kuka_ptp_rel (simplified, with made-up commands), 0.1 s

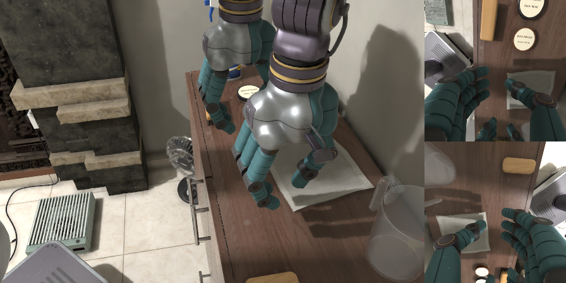R joints 42 35 9 109 -43 33 -138, 531 -542 111, 0 0 -100, -76 65 0, 40, tips 0 -39 232, 37 29 235, 0 29 235, -37 29 235. L joints -55 82 -32 61 22 56 170, 652 -362 128, -1 1 -100, 76 -65 -1, 41, tips 0 41 232, 37 -28 235, 0 -28 235, -37 -28 235. Torso joints 198. Camera 97 -714 631, 58 46 -67, 59 -81 -4

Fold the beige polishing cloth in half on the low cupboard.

R: PTP_REL {A1 0.07, A2 0.86, A3 0.39, A4 -1.17, A5 0.02, A6 0.64, A7 -1.11}
R: GRIP(32.0)
R: SET_thumb({thumb_x 0.0, thumb_y -4.4, thumb_z -2.0})
R: SET_index({index_x 0.0, index_y -3.5, index_z -1.0})
R: SET_middle({middle_x 0.0, middle_y -3.5, middle_z -1.0})
R: SET_ring({ring_x 0.0, ring_y -3.5, ring_z -1.0})
L: PTP_REL {A1 -0.54, A2 2.50, A3 -2.61, A4 -3.06, A5 3.33, A6 2.06, A7 0.50}
L: GRIP(32.8)
L: SET_thumb({thumb_x 0.0, thumb_y 5.2, thumb_z -1.0})
L: SET_index({index_x 0.0, index_y 2.4, index_z -1.0})
L: SET_middle({middle_x 0.0, middle_y 2.4, middle_z -1.0})
L: SET_ring({ring_x 0.0, ring_y 2.4, ring_z -1.0})
